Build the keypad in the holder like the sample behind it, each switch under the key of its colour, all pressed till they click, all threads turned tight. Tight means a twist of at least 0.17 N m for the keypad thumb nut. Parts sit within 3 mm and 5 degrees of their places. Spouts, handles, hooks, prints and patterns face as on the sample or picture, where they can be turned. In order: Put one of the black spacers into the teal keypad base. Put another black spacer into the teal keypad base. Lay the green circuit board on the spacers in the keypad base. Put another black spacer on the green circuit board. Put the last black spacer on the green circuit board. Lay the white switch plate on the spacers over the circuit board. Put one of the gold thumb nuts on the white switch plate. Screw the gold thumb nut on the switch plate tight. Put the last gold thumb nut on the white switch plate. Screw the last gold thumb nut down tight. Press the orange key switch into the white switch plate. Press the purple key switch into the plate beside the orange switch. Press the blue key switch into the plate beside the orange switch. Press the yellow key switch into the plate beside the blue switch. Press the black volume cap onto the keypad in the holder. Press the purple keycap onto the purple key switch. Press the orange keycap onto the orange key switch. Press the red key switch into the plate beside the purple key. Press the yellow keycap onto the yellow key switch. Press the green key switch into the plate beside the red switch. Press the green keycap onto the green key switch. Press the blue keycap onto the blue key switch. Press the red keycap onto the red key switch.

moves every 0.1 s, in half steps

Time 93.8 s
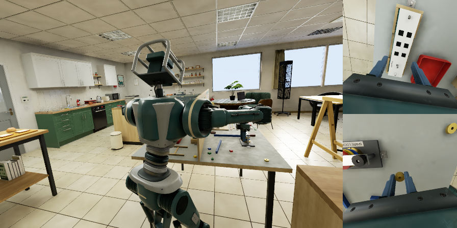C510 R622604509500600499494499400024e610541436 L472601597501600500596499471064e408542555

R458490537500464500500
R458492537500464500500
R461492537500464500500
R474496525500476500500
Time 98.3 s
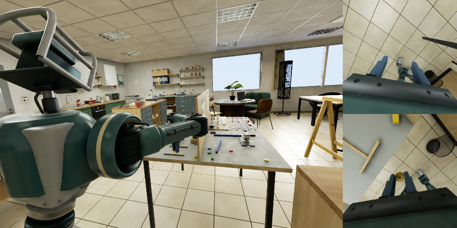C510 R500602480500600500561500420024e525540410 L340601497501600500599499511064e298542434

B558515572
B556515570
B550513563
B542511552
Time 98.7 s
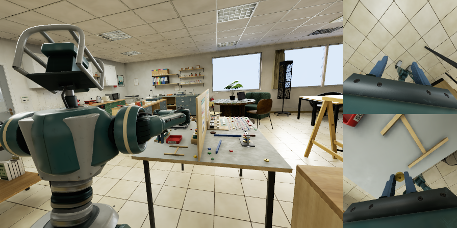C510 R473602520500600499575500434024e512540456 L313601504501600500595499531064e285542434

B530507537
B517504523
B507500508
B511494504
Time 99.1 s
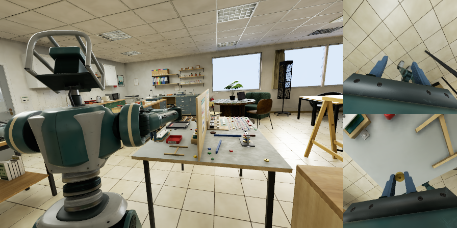C510 R461602533500600500580500440024e504540473 L302601506501600500593499538064e280542433

B523487507
B538481514
B549477518
B555474520
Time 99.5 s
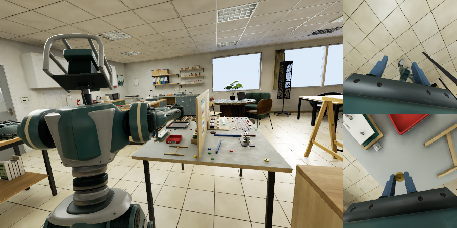C510 R463602545500600500582500442024e508540489 L305601513501600501592499540064e285542443

B555474519
B551476518
B544479516
B533484513
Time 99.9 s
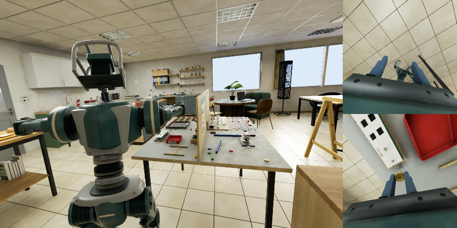C510 R464602573500600500585500447024e513540516 L309601532500600500589499546064e292542458

B519490507
hold
hold
hold
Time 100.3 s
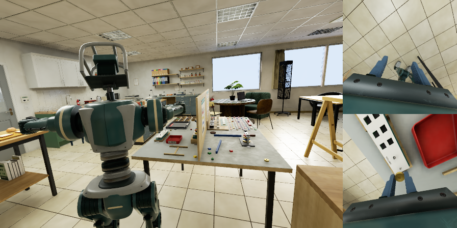C510 R464602579500600500586500448024e514540523 L310601535500600500588499547064e294542461

hold
hold
hold
hold
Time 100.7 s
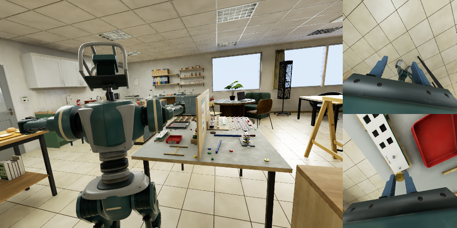C510 R464602578500600500586500448024e514540522 L309601535500600501588499547064e294542461

R500486500500484500500
R500474500500468500500
R496468502500460500500
R492470503500460500500
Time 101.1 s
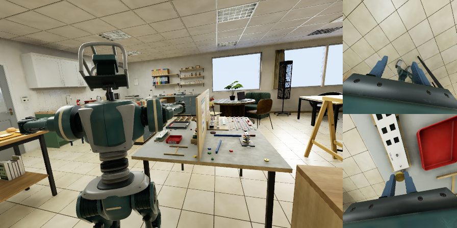C510 R464597579500600500595500468024e514539522 L309601535500600501588499547064e294542461

R485474505500458500500
R480484507500460500500
R478498509500460500500
R478510509500460500500
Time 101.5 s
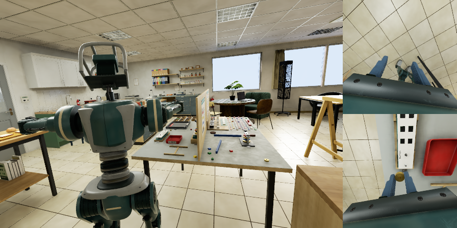C510 R460595580500600499600500497024e510537524 L309601535500600501588499547064e294542461

R483522506500460500500
R490530505500460500500
R496532502500460500500
R499530501501462499500
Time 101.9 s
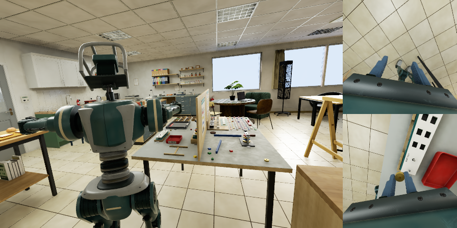C510 R458601581500600499596500526024e507540525 L309601535500600501588499547064e294542461

R499518501501476499500
hold
hold
hold
R518500498
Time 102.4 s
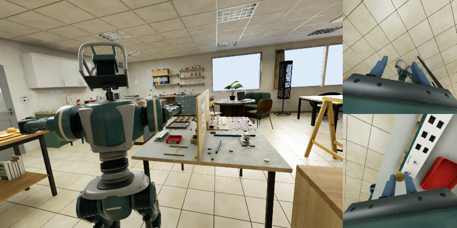C510 R458602581501600500594500533024e507541525 L309601535500600501588499547064e294542461

R534500496
R542500495
R535500494499498501500
R521500498
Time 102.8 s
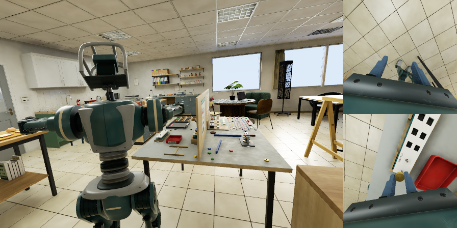C510 R465603580500600500594500534024e513541523 L310601535500600501588499547064e294542461

hold
R500498500
hold
hold
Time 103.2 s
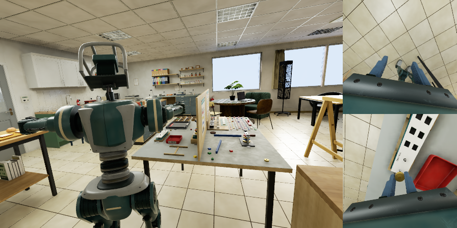C510 R466602580500600499594500534024e513541523 L309601535500600501588499547064e294542461

hold
R500504500
R500508500
R500512500
R500512500
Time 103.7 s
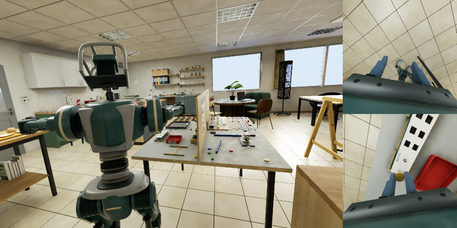C510 R466604580500600499594500534024e513541523 L309601535500600501588499547064e294542461

R500512500
R500510500
R500510500
R500512500503500500500
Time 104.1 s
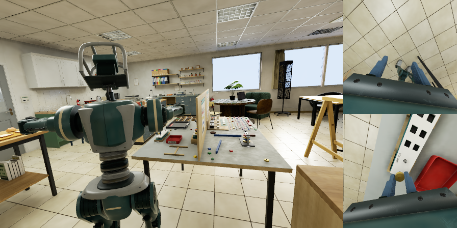C510 R466606580500600499594500534024e513542523 L309601535500600501588499547064e294542461

R500512500
R501512499500500500500
R500512500
R500512500
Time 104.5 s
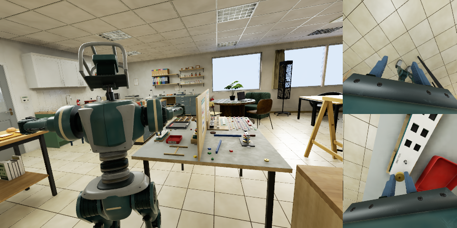C510 R466609580500600500594500534024e513544522 L309601535500600501588499547064e294542461

R499512501
R500512500
R500512500
R501510501
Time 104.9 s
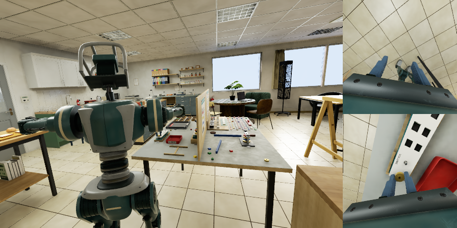C510 R466611580500600500594500534024e513545522 L309601535500600501588499547064e294542461

R500500500
hold
hold
hold
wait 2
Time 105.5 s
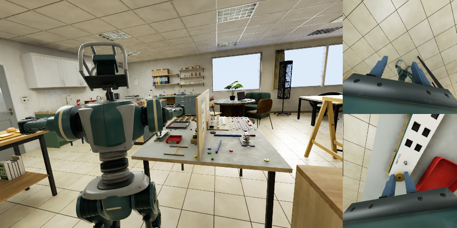C510 R466611580500600500594500534024e513545523 L309601535500600500588499547064e294542461

R501500499500544500500
R501500499500590500500
R500500500500612500500
R500500500500612500500
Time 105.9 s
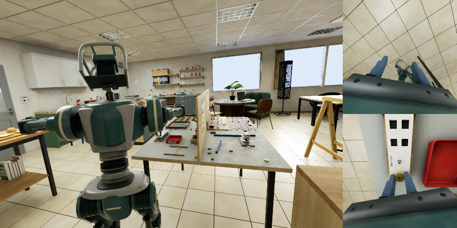C510 R466611580500600500599500484024e513545522 L309601535500600501588499547064e294542461

R500500500500612500500
R500500500500610500500
R500500500500610500500
R500500500500612500500
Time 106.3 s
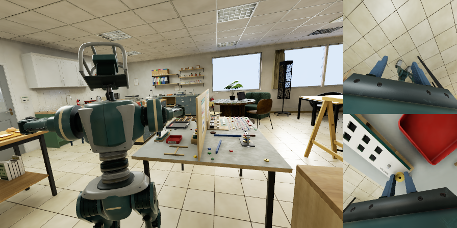C510 R466611580500600500558500418024e513546522 L309601535500600501588499547064e294542461

R500500500500612500500
R500500500500612500500
R500500500500612500500
R500500500500610500500
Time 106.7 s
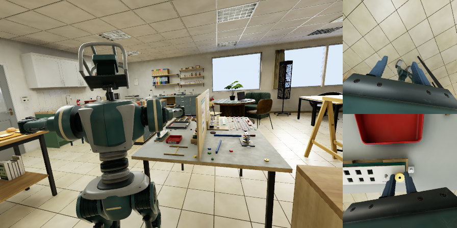C510 R466611580501600500481500402024e512546522 L309601535500600501588499547064e294542461

R501500499500612500500
R501500499500612500500
R501500499500612500500
R501500499500612500500e499498501
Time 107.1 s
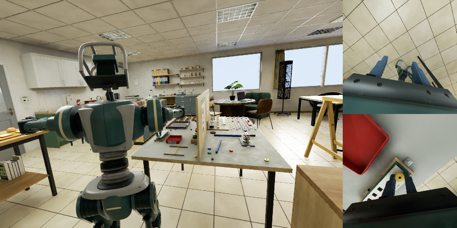C510 R466611580501600500422500437024e512547522 L309601535500600500588499547064e294542461

R501500499500612500500
R501500499500612500500
R501500499500612500500
R501500499500612500500
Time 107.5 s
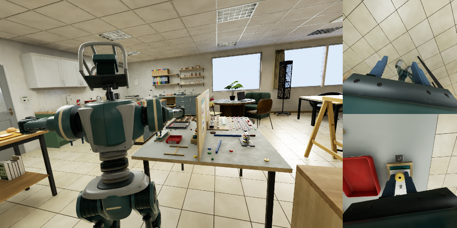C510 R466611580501600500402501522024e512548522 L309601535500600500588499547064e294542461

R501500499500614500500
R501500499500614500500
R501500499500612500500
R501500499500612500500
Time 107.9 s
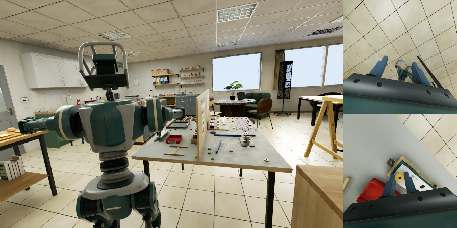C510 R466611580500600499448501585024e513549522 L309601535500600500588499547064e294542461

R501500499500612500500
R501500499500612500500
R501500499500612500500
R501500499500604500500e503498500
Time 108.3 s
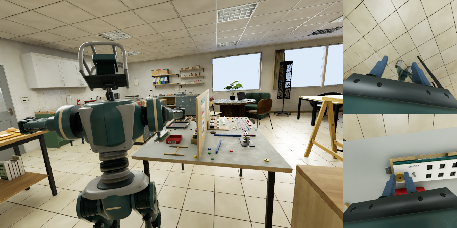C510 R466611580500600499526500597024e513550522 L309601535500600500588499547064e294542461

R501500499500566500500
R501500499500526500500
R501500499500506500500
hold
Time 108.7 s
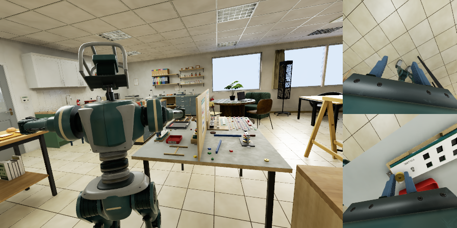C510 R466611580500600500553500584024e513549522 L309601535500600500588499547064e294542461

hold
R501500499500494500510
R501502499500482500507
R500500500500448500500
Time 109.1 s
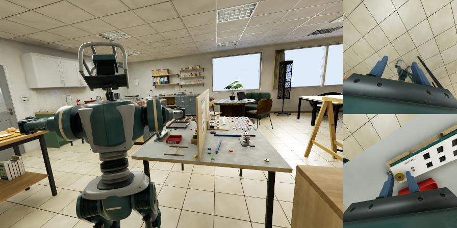C510 R467611580500600500549500587034e513549522 L310601535500600501588499547064e294542461

R499500501500412500500
R499498501500396500500
R499500501500392500500
R500500500500392500500
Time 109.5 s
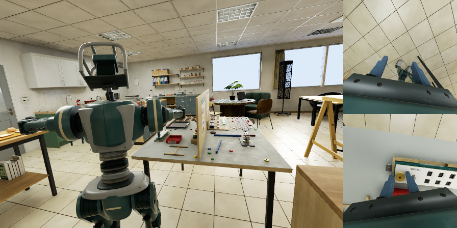C510 R466611580500600499483501599031e513549522 L309601535500600501588499547064e294542461

R500500500500392500500
R500500500500392500500
R500500500500390500500
R500500500500392500500
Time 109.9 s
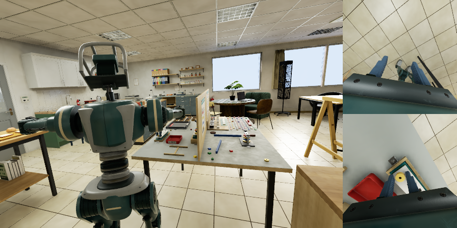C510 R466611580501600499419501558031e512548522 L309601535500600501588499547064e294542461

R500500500500392500500
R500500500500392500500
R500500500501392501500
R500500500501390501500
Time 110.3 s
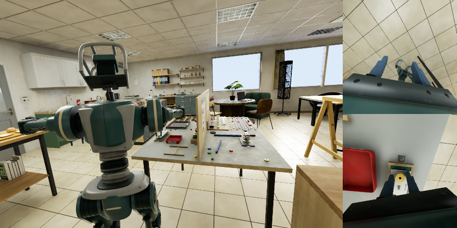C510 R466611580501600499401501484031e513548522 L309601535500600501588499547064e294542461

R500500500500392500500
R500500500500394500500
R500500500500392500500
R500500500500392500500
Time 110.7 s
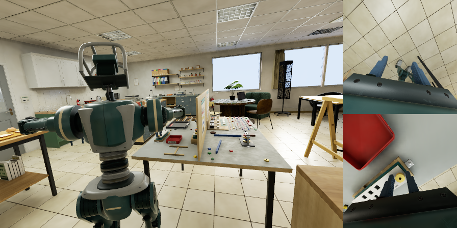C510 R466611580501600500440500420031e513547522 L309601535500600501588499547064e294542461

R500500500500390500500
R500500500500392500500
R500500500500390500500
R500500500500392500500e497492503
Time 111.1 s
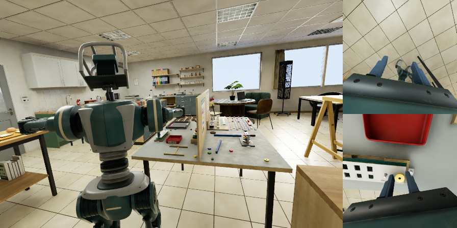C510 R466611580500600500504500400031e513547522 L309601535500600501588499547064e294542461

R500500500500392500500
R500500500500392500500
R500500500500392500500
R500500500500390500500
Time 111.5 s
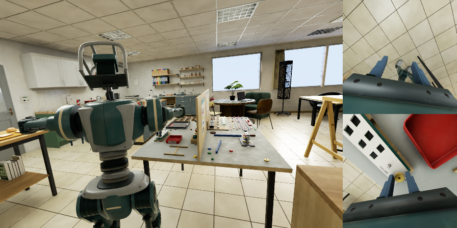C510 R466611580500600500580500439031e513546522 L309601535500600501588499547064e294542461

R500500500500392500500
R500500500500392500500
R500500500500398500500
R500500500501436499500
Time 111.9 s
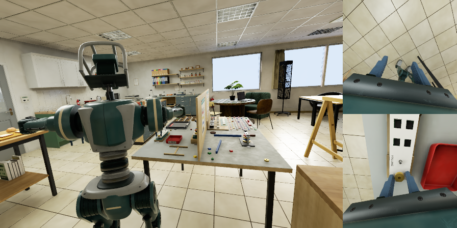C510 R466611580500600500599500511031e513545522 L309601535500600501588499547064e294542461

R500500500501474499500
hold
hold
R500500500500506500485
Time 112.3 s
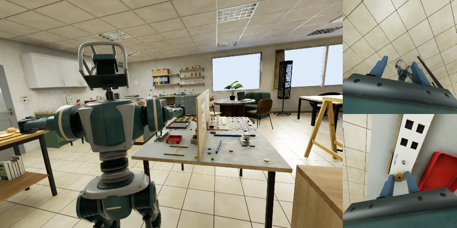C510 R466611580500600500597500523031e513545522 L309601535500600501588499547064e294542461

R500500500500518500500
R500500500499552501500
R500500500499586501500
R501500501500606500500
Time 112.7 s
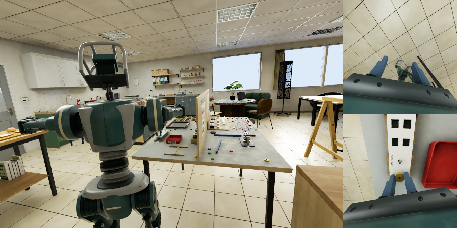C510 R466611580500600500599500488024e513546522 L309601535500600501588499547064e294542461

R501500501500608500500
R501500501500608500500
R501500501500608500500e499498501
R503500500500610500500
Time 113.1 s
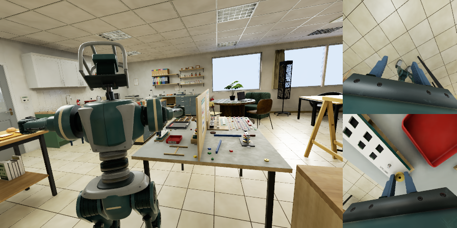C510 R466611580500600500563500422024e513546522 L309601535500600501588499547064e294542461

R503500500500610500500
R503500500500610500500
R503500500500610500500
R501500499499610499500
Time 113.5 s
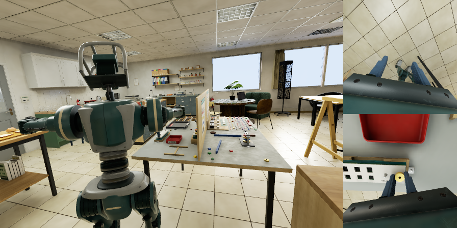C510 R466611580500600500489500401024e513546522 L309601535500600500588499547064e294542461

R501500499499606499500
R501500499500606500500
R503500500500608500500
R503500500500610500500
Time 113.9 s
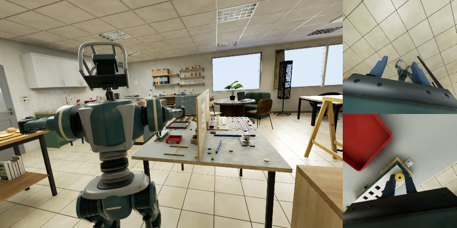C510 R466611580500600500423500436024e513547522 L309601535500600501588499547064e294542461

R501500499499608499500
R501500499499608499500e499498501
R501500499499608499500
R501498499500608500500
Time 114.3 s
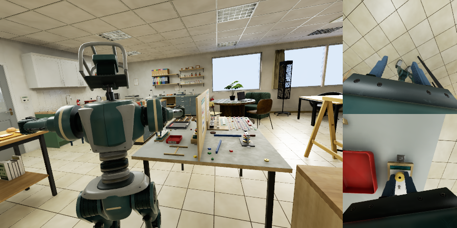C510 R466611580500600499400500509024e513548522 L309601535500600500588499547064e294542461

R501498499500610500500
R501498499500610500500
R501498499500608500500
R499498499500608500500
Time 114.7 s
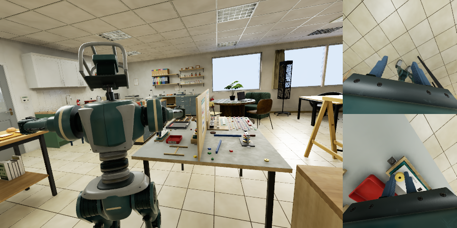C510 R466611580500600500435500576024e513548522 L309601535500600500588499547064e294542461

R499498499499608499500
R499498499499608499500
R500498500500608500500
R500498500501608501500
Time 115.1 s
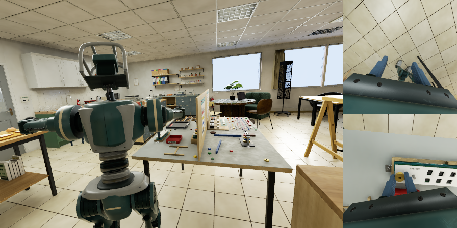C510 R466611580501600499507501600024e512550522 L309601535500600500588499547064e294542461

R500498500501602501500
R500498500500566500500e499498501
R500498500500526500500
hold
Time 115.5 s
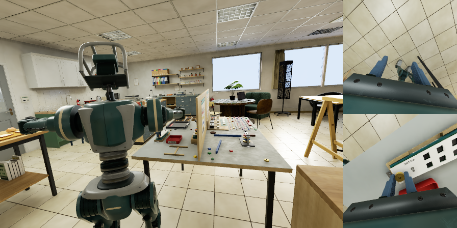C510 R466611580500600499553500585024e512550522 L309601535500600501588499547064e294542461

R500500500
R500500500500500500510
R500500500500494500507
R500500500500482500500
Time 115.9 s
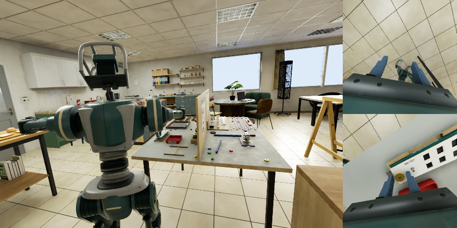C510 R466611580500600500552500585034e513550522 L309601535500600501588499547064e294542461

R500500500500448500500
R500500500500414500500
R500500500500396500500
R500500500500394500500
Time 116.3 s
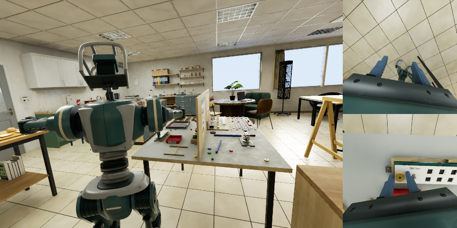C510 R466611580500600500502500600031e513549522 L309601535500600501588499547064e294542461

R500500500500392500500
R500500500500392500500
R500500500500392500500
R500500500500392500500
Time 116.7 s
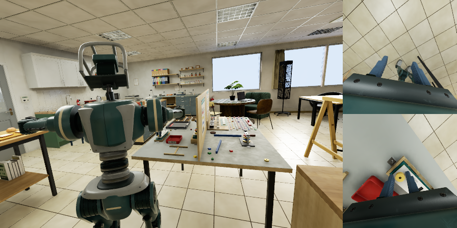C510 R466611580500600499425501566031e512549522 L309601535500600501588499547064e294542461

R500500500500392500500
R500500500500392500500
R500500500500392500500
R500500500500390500500
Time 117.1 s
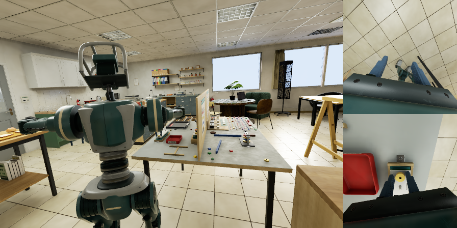C510 R466611580501600499400501504031e512548522 L309601535500600501588499547064e294542461

R500500500501390501500
R500500500501392501500
R500500500500394500500
R500500500499392499500
